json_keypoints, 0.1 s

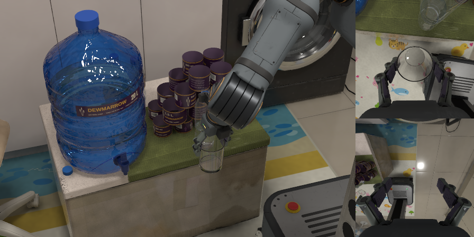R 641 -216 801, 0 0 -100, 0 -100 0, 106. L 239 361 495, 26 4 -97, 18 -98 1, 78. Camera -890 767 1581, 75 -20 -63, -27 -96 -2
{"right": {"points": [641.1, -215.6, 921.0, 640.9, -152.8, 800.9, 640.9, -278.8, 801.1]}, "left": {"points": [208.5, 356.3, 611.3, 248.1, 313.1, 495.8, 230.3, 409.3, 495.1]}}

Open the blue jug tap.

{"right": {"points": [641.0, -216.0, 920.8, 640.9, -153.1, 800.8, 640.9, -279.0, 800.8]}, "left": {"points": [193.7, 416.9, 591.4, 232.2, 379.3, 475.5, 216.1, 466.0, 475.5]}}
